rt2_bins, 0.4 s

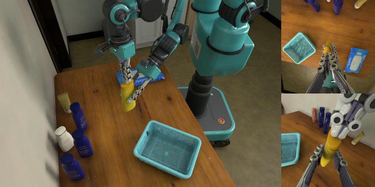R 486 422 896, 64 51 -58, 63 -78 -1, 30. L 488 417 991, -7 7 -100, 61 -79 -10, 0. Camera 459 986 1543, -3 -66 -75, -100 5 0

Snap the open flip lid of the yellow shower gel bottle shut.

0 128 128 128 128 128 128 255 130 124 111 128 128 128 255
